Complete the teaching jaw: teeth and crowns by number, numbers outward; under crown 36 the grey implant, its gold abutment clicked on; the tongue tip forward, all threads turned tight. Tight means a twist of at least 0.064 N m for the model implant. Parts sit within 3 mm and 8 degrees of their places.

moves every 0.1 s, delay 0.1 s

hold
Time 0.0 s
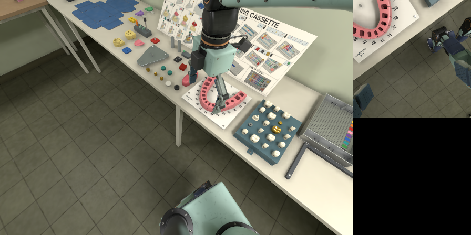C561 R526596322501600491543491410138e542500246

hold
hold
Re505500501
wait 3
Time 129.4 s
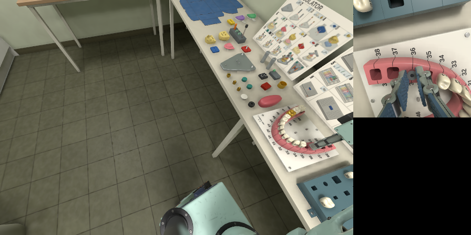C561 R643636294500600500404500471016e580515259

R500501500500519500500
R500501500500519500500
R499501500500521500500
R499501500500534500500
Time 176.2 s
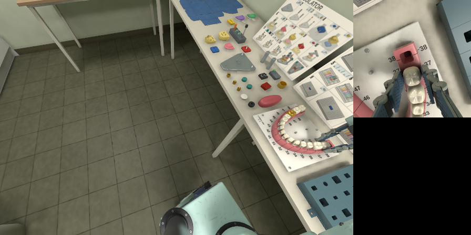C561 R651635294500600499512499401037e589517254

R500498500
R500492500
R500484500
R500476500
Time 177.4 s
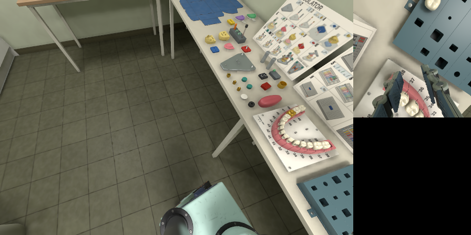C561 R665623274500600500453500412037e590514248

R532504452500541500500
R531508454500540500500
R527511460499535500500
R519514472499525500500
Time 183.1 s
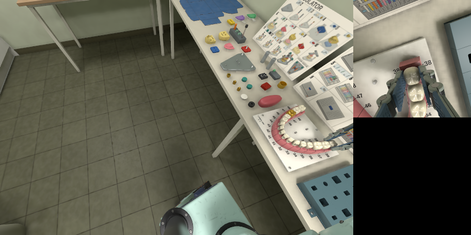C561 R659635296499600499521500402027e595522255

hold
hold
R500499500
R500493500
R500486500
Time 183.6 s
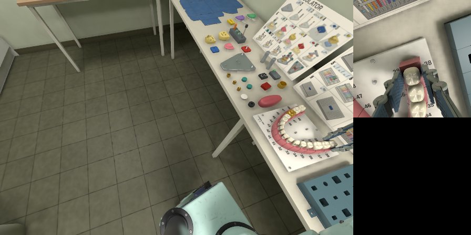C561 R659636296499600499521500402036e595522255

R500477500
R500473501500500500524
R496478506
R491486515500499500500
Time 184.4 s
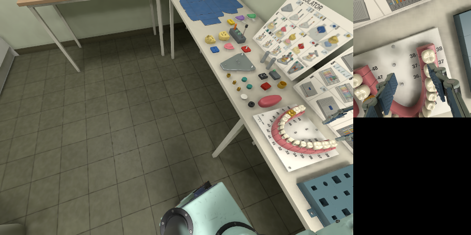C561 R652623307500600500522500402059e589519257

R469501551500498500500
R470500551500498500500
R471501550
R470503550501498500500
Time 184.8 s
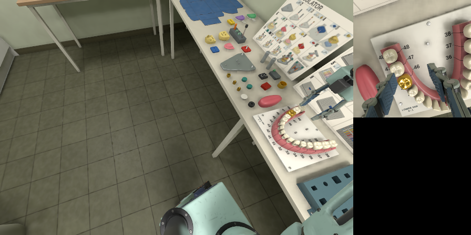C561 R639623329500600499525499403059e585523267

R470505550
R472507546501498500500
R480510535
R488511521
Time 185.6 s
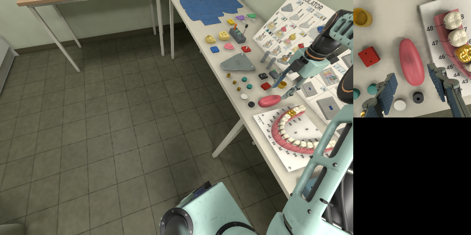C561 R623628356500600500528500404059e580537282

hold
hold
R501508500
R501515501
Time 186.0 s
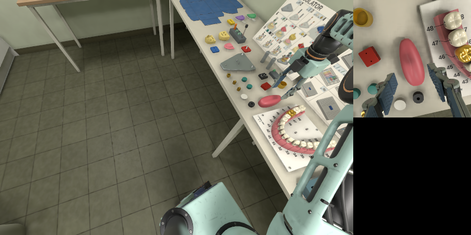C561 R623628356500600500528500404059e580536282

R501519501
R500518501
R500521500
R500524500
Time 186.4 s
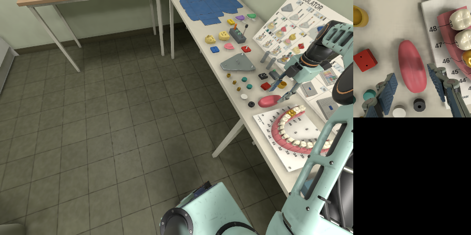C561 R623636356500600500528500404059e581539284

R500524501
R500522500
R500514500
R500507500500500500487
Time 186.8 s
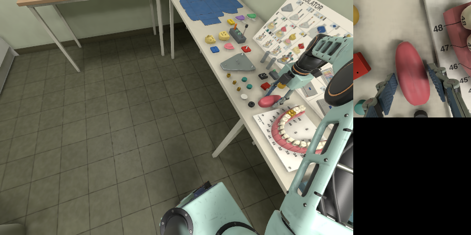C561 R623646356500600500528500404059e582543286

hold
hold
hold
hold
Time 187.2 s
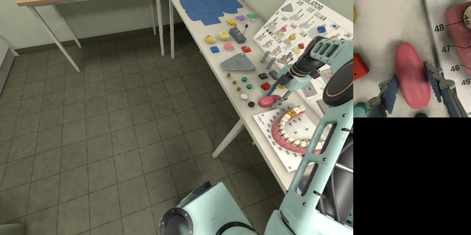C561 R623647357500600500528500404051e582544286

hold
R500490500
R500478500
R500466500
R500460499500499500500
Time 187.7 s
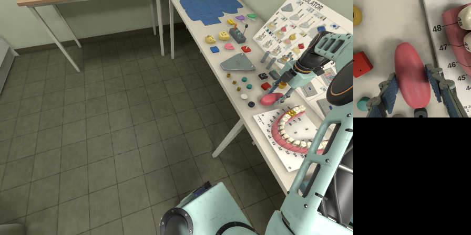C561 R623641357500600500528500404051e582542285

R502460497500493500500
R504466493500485500500
R507478487500472500500
R509488481500460500500
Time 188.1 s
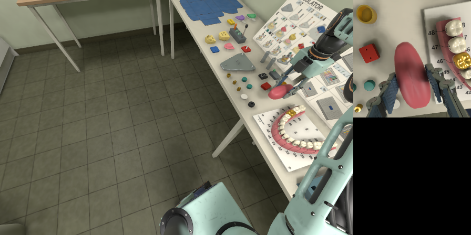C561 R624625355500600500543500410051e581535281

R511495478500454500500
R512498477500452500500
R512500477500451500500
R512499477500450500500
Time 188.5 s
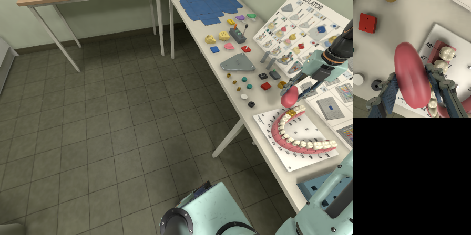C561 R629623345500600500591500457051e585529273

R511499477499450500500
R512499477500450500500
R512500477500451500500
R512500477500451500500
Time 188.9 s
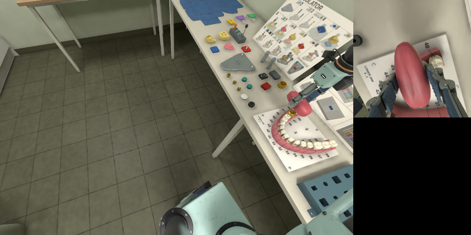C561 R634623335500600500595500530051e591526265

R511499477500451500500
R511500477500450500500
R512500477500450500500
R512501477500451500500
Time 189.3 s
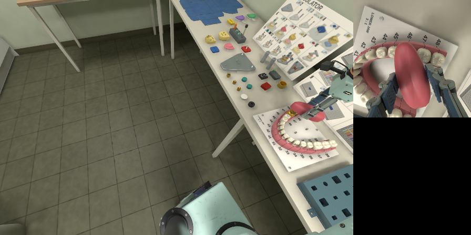C561 R639623325500600500550500587051e596523256

R511504478500453500500
R510506479500455500500
R507509485499466500500
R505512491500479499500
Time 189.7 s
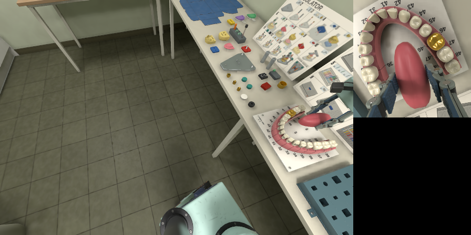C561 R644625316500600499485500599051e601523247

R502521496500490499500
R500528498
R500525500
R500515500
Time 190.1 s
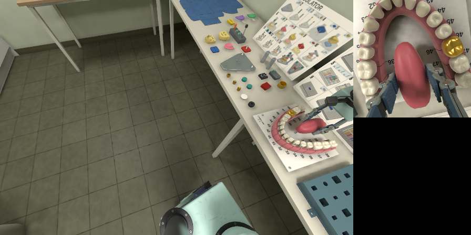C561 R644635314500600499471501596051e604525246

R500506500
hold
hold
hold
R499506500
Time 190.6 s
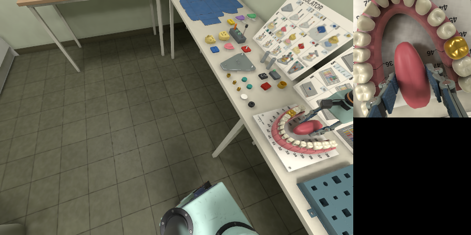C561 R645638314500600499472501596051e606527247

R499513501500500501500
R500513501
R500508500
hold
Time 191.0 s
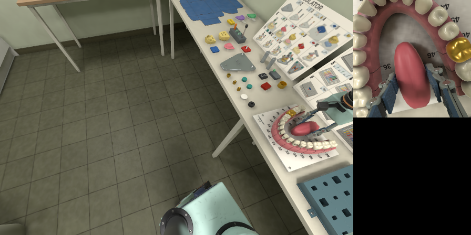C561 R644642315499600499472501596051e607529248

R500501500
hold
hold
R500502500
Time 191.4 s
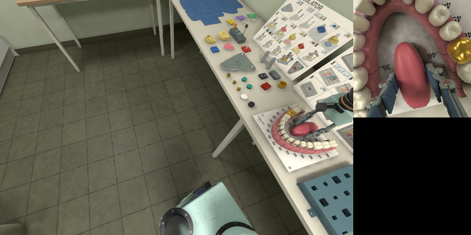C561 R644643315500600499472501596051e607529248

R500504500
R500505500
R499503500
R499502500
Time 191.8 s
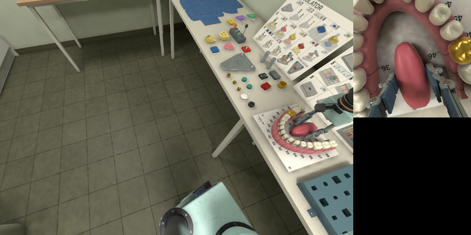C561 R644644315500600499472501596051e608530248

hold
hold
R500500500
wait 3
R500500500500500500512
hold
hold
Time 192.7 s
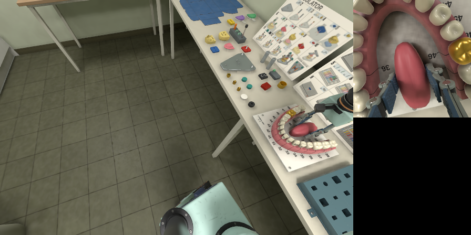C561 R644644315500600499472501596053e608530248

hold
R500497500
R500489500
R499477500
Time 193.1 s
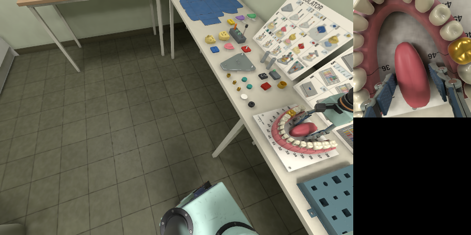C561 R644643315500600499472501596063e607530248

R499464500
R496454498500500500527
R488447496
R477447493
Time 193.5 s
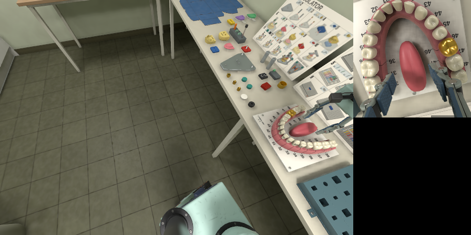C561 R643626314500600500472500596066e603523245

R468453490
R466463490
R474477492
R484488495
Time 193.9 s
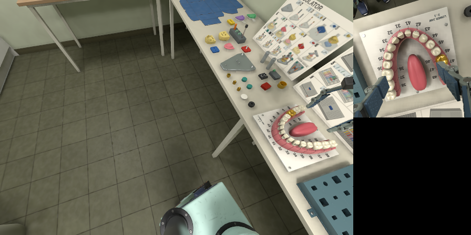C561 R630608311501600500472500596090e591511238

R493496498
hold
hold
R501501500
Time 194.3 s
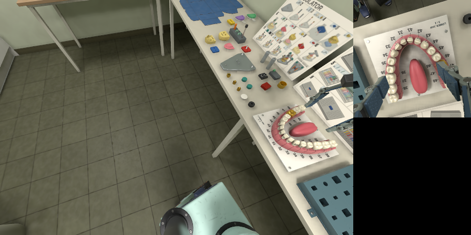C561 R627606310500600500472500596090e587509236

hold
hold
hold
hold
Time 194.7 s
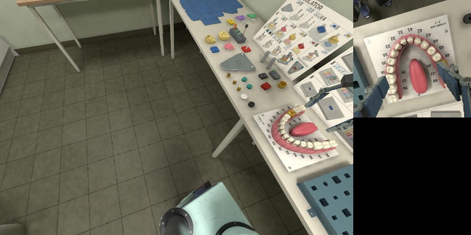C561 R628606310500600500472500596090e588509236

hold
hold
hold
hold
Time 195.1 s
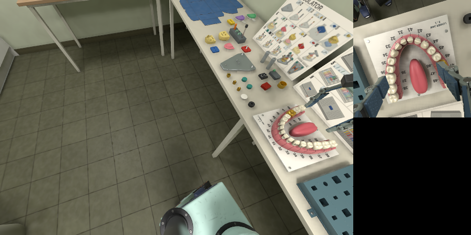C561 R628606310500600500472500596090e588509236

done
